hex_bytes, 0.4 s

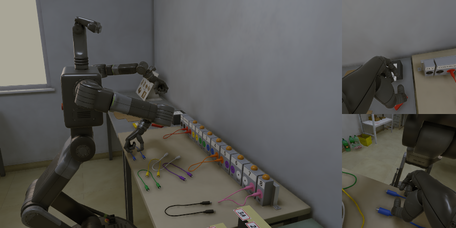R -187 626 1289, 16 88 -44, -94 0 -34, 11, tips 18 28 106, 17 66 108, 6 43 74, -10 40 66, -22 39 59. L -58 420 1772, 20 95 -25, -78 0 -62, 13, tips 17 -27 107, 18 -67 108, 6 -43 74, -10 -41 66, -22 -39 59. Base. Camera 652, 0 30 95, 100 -1 0

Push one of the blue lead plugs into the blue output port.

78B8719298098127F8EF28098217ED8077D87EE8047FF7EF80080080080A8007F3800800800800800800DD3800800800800800800800800800800800800800800800800800800
